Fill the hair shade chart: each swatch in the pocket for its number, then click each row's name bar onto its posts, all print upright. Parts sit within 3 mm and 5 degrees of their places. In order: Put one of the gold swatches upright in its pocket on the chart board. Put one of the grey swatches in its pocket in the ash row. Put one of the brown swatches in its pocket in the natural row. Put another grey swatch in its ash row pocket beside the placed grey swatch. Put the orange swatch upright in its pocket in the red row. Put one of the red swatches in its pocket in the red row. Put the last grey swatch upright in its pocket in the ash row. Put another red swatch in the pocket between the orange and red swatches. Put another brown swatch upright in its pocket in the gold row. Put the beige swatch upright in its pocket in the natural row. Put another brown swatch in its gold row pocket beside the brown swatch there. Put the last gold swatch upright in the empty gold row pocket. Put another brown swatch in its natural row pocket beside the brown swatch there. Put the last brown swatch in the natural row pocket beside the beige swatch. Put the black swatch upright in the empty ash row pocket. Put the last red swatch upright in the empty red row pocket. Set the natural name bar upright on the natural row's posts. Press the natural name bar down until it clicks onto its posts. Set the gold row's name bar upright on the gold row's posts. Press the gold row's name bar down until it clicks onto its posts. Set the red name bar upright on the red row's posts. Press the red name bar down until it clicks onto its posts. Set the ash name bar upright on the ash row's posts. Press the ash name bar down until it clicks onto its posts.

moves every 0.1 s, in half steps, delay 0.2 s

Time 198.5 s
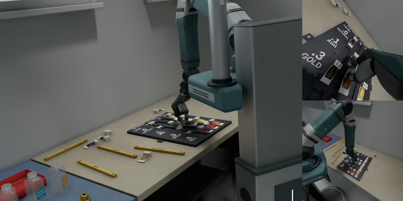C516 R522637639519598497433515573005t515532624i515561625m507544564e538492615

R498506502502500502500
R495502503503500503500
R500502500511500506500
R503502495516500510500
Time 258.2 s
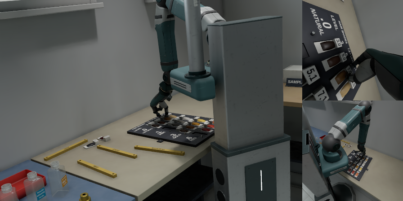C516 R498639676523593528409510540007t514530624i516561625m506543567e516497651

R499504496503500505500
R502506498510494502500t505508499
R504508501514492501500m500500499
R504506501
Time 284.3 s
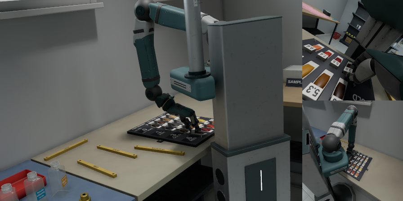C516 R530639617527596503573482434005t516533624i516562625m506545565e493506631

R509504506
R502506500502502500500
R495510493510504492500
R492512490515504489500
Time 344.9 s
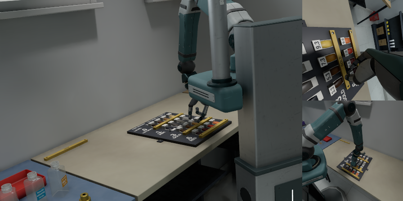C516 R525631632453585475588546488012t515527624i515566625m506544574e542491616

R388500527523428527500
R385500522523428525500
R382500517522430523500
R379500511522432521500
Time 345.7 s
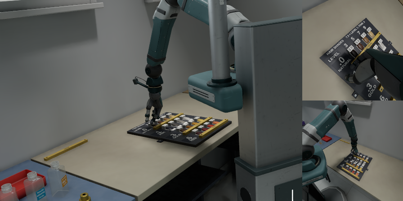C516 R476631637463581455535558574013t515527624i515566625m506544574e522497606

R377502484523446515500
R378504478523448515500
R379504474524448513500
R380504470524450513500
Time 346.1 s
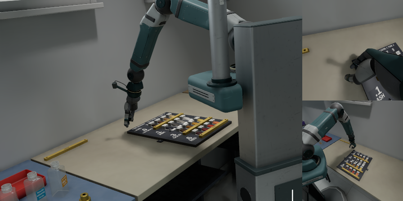C516 R450631634473585455494545589013t515527624i515566625m506544574e512504600

R381506464524452513500
R382506460524454513500
R385506457524456511500
R385508453524458511500
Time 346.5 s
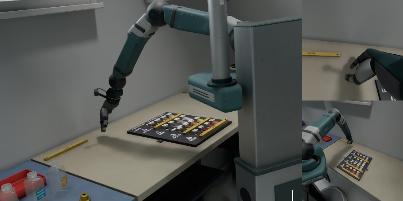C516 R420632626482592464453524585013t515527624i515566625m506544574e503515593

R390510452524460513500
R402512452520466512500
R417514458518472510500
R439514468515478507500
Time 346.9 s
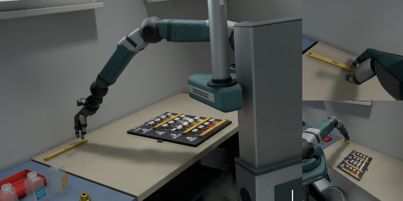C516 R400634617484595474431508571013t515527624i515566625m506544574e497530586

R460514477509486506500
R480512488
R493508496502498502500
R498502500
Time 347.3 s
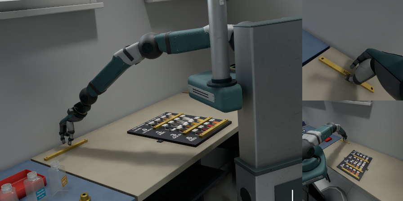C516 R390637612484596479422501563013t515527624i515566625m506544574e495541583

hold
hold
hold
R502516500
R502530502498502500500
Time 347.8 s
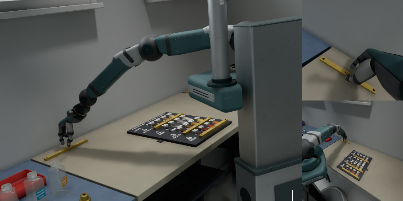C516 R390637612483596479422500563013t515527624i515566625m506544574e495542583

R502528502
R502518500
R500508500
R500504500
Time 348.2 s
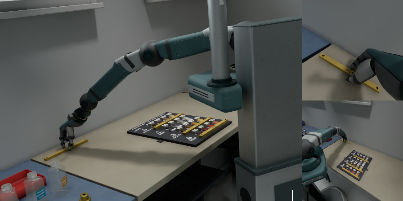C516 R390643612483596479423501563013t515527624i515566625m506544574e495548583

hold
Rt500506500i500496500
hold
Ri500496500
Rt500505500i501496500
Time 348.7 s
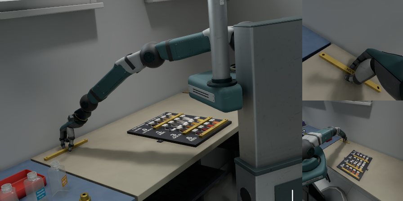C516 R390643612483596479423501563008t515530625i515564625m506544574e495548583

Rt500505500i501496500
Rt500505500i500499500
Rt500504499i500497499
Rt500506497i501494498m500500497
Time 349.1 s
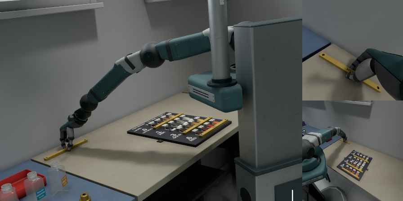C516 R390643612483596479423501563004t516533625i516561626m506544574e495548583

Ri501493498
Rt500508498i501492498m500500497
Rt499506499i500495499m500500497
Rt499505499m500500497
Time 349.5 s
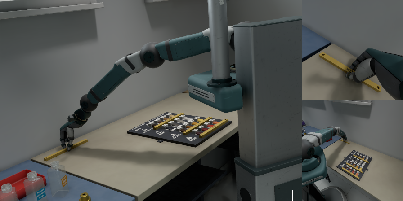C516 R390643612483596479423501563003t516534624i516560625m506544571e495548583

Rt500505499m500500497
R500500500
R500492500
R500484500
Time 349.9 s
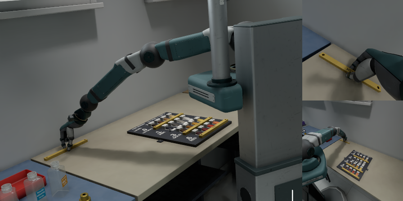C516 R390643612483596479423501563003t516534625i515561626m506544568e495548583

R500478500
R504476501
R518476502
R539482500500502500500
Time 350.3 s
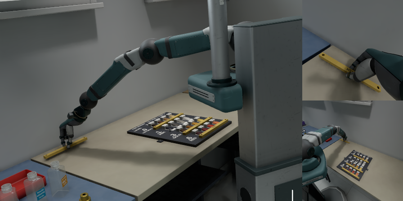C516 R391638612483596479423500563004t515534625i515561626m506544568e495543583

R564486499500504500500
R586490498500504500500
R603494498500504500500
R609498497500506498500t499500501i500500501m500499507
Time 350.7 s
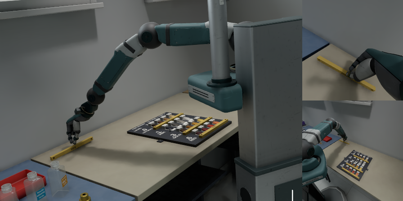C516 R403636612482596479424500565000t516538624i516556624m506544568e497525584

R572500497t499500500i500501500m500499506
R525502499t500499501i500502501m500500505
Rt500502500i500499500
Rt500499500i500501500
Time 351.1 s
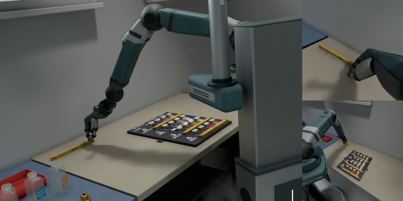C516 R419635611482596480426500567000t515538624i516557625m506543573e500515586

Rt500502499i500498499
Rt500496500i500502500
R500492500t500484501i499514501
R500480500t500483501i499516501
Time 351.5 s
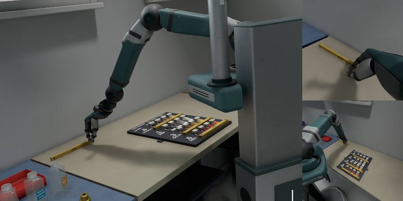C516 R418636611482596480426500567000t515537624i516558625m506544574e500515586

R490474500505496503500t500487500
R473476500511488506500
R449484499522478511500
R427492497533470517500
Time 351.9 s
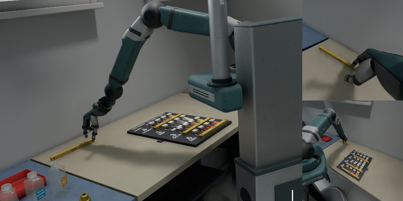C516 R414630612480597485422494562021t515522624i515572626m506544574e500513585

R417500494539468519500
R419506495539468519500
R435512496533476515500
R456516497522484513500
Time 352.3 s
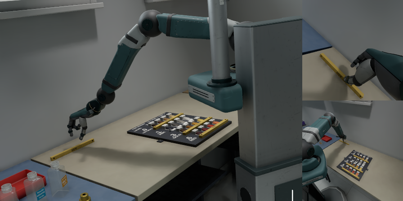C516 R398631612470595504413471540021t515521624i515572626m506544574e496523582

R476516497512492509500
R492510498
hold
hold
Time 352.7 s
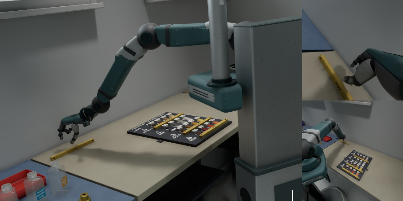C516 R392633612464593512412462530021t515521624i515572626m506544574e495531581

R502512500
R502522500
R502522502
R500514502
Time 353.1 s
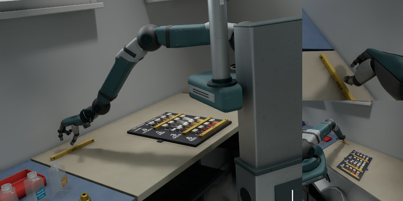C516 R392636612464593512412462530021t515521624i515572626m506544574e494534581

R502508500
hold
R498506502
R495506503
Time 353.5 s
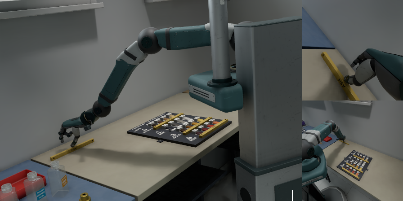C516 R392637612464593512412462530020t515523624i515572626m506544574e494535582

R495506505502500500500t500497501
hold
R497506505t499497501
R497506505
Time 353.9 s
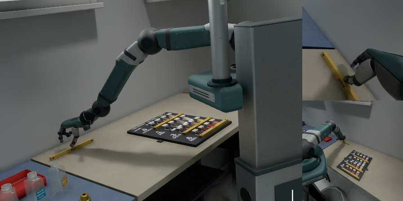C516 R391637612464593512412462529020t516523624i515572626m506544574e494536582

R497508505t499496501
R497508503t499495500
R497506503t499493500
R497506503
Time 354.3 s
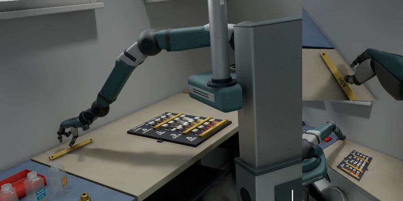C516 R390637613464593512412462529018t515525624i515572626m506544574e494537582

R497506503t500493501
R497504505
R494498509t500494501
R490490510500502500500
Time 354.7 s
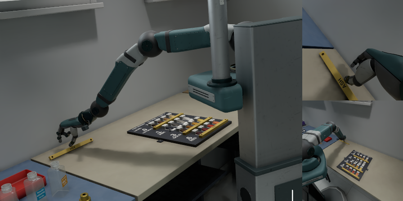C516 R389637614464593513412462529021t515522624i515572626m506544574e494538582

R490470508t500497500
R495456505t501502500
R499466504t501504500
hold
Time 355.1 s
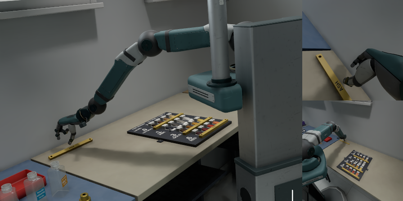C516 R387632616464593513412462530026t515517625i515572626m506544574e495535582

R500498500
hold
hold
hold
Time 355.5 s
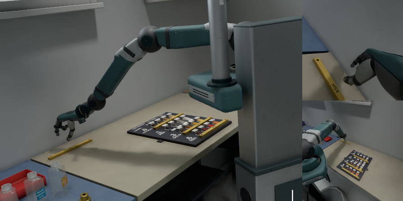C516 R387630616464593513412462530022t515521625i515572626m506544574e495534583

R504492499489506496500t500506500i500494500
R511484496479512491500
R517486496468520487500t500503499i500498499
R522500494459528483500t500507499i500494499m500500499
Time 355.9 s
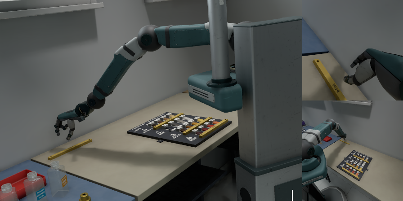C516 R389628615469595504413470539015t516525625i515568626m506544574e495531583

R522518492457530481500t500502500i500499500m500500501
R522534492461530481500
R517538496474522486500m500500501
R508532500489510494500
